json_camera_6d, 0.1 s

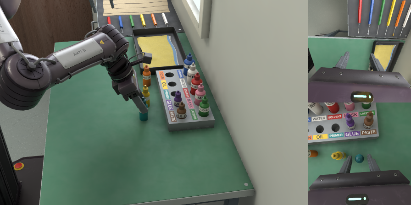R -35 4 1204, 42 68 60, 13 61 -78, 45. L -198 -374 1543, 21 76 62, 97 -25 -3, 60. Base. Camera 1610, -1 -79 -62
{"right": {"position": [-0.035, 0.004, 1.204], "rotation": [0.897, -0.409, -0.170, 0.130, 0.611, -0.781], "gripper": 0.045}, "left": {"position": [-0.198, -0.374, 1.543], "rotation": [-0.134, -0.606, 0.784, 0.969, -0.247, -0.026], "gripper": 0.060}, "base": [0.000, 0.000, 0.000]}

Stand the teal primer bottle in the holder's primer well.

{"right": {"position": [-0.034, 0.013, 1.210], "rotation": [0.896, -0.410, -0.171, 0.131, 0.611, -0.780], "gripper": 0.045}, "left": {"position": [-0.198, -0.374, 1.543], "rotation": [-0.134, -0.607, 0.784, 0.969, -0.247, -0.026], "gripper": 0.060}, "base": [0.000, 0.000, 0.000]}
